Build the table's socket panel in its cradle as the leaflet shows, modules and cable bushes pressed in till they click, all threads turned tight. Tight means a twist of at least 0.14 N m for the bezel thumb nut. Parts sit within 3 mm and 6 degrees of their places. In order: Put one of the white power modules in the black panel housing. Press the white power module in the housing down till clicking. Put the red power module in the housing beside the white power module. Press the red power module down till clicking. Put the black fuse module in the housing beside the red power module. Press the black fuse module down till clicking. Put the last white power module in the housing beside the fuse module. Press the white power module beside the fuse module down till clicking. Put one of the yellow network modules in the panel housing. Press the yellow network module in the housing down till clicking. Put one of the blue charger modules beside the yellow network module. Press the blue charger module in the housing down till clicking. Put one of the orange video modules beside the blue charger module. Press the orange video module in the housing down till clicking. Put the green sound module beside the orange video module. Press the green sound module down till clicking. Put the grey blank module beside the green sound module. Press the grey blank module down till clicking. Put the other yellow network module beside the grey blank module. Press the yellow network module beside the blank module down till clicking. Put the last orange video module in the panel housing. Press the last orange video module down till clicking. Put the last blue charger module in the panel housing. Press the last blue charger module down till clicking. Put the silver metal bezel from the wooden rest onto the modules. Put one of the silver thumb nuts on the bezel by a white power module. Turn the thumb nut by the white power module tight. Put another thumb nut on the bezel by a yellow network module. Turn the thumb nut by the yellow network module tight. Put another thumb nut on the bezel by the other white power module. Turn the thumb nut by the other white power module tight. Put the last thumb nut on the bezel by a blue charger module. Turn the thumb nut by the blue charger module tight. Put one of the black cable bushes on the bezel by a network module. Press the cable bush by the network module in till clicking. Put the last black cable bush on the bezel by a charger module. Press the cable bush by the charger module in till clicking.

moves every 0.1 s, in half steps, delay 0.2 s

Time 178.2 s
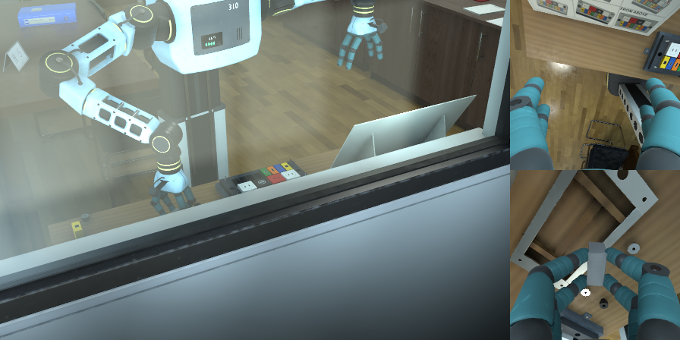C531 R448716579500600500404500529013t519488630i519518631m481515631r481485630e378628592 L575655683500600500419500442112t519566631i519434631m481434631r481566631e568617757

R598498625501456498500
R598498625501456498500
R598498625501456498500
R600496627500456500500e626550483
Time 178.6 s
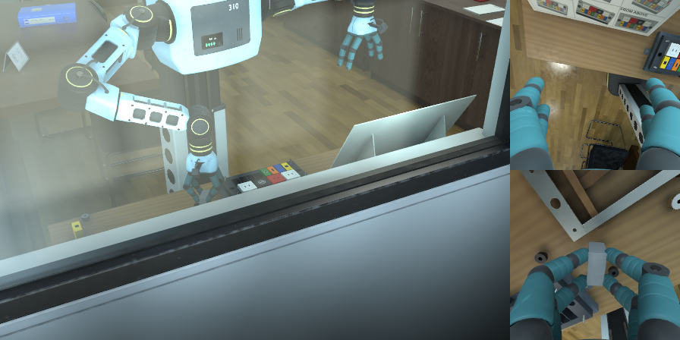C531 R464716599500600500400500505013t519488630i519518631m481515631r481485630e392636587 L575655683500600500419500442112t519566631i519434631m481434631r481566631e568617757

R598496625500456500500e639546493
R598496623501456498500t500530481m500455462e644540507
R593498619501458498500
R585500610501462498500
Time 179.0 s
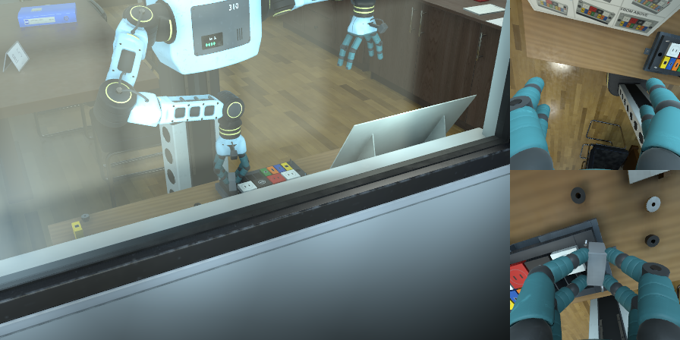C531 R482715621499600500402499478013t519488630i519518631m481515631r481485630e416645585 L576655683500600500419500442112t519566631i519434631m481434631r481566631e568618757

R564506587501470498500
R545510562501480498500
R523510533501490498500
hold
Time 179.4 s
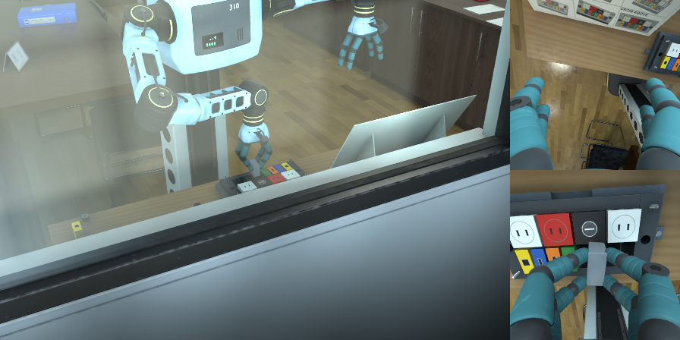C531 R496716638499600500409499458013t519488630i519518631m481515631r481485630e435650590 L576655683500600500419500442112t519566631i519434631m481434631r481566631e568617757

hold
hold
hold
hold
